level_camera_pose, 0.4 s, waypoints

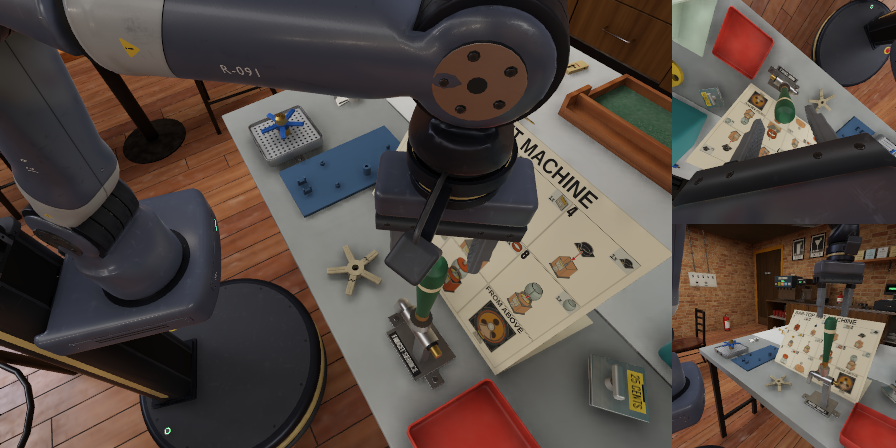R 63 331 183, 0 100 1, -98 0 19, 60. Base. Camera 646, -9 82 57, 99 11 0
R516583296500600501402500519060 B500500500

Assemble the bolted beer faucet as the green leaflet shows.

R505572290500600501402500519060
